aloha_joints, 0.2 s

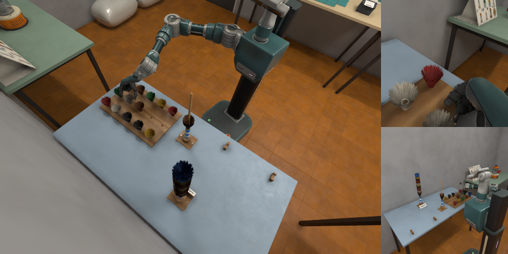R joints 86 62 -94 91 -135 62 -68, 667 -364 69, 40 22 -89, 50 -87 1, 44, tips 15 6 125, 15 87 126, 6 43 74, -10 40 66, -22 39 59. Torso joints 504. Base. Camera 904 331 898, -38 -32 -87, -72 69 6
[1.498, 1.086, -1.633, 1.587, -2.354, 1.090, -1.196, 0.46, 0.015, 0.006, 0.125, 0.015, 0.087, 0.126, 0.006, 0.043, 0.074, -0.010, 0.040, 0.066, -0.022, 0.039, 0.059, 0.504, 0.000, 0.000, 0.000]

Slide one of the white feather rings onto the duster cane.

[1.472, 1.084, -1.639, 1.584, -2.378, 1.070, -1.171, 0.46, 0.015, 0.006, 0.125, 0.015, 0.087, 0.126, 0.006, 0.043, 0.074, -0.010, 0.040, 0.066, -0.021, 0.040, 0.059, 0.504, 0.000, 0.000, 0.000]
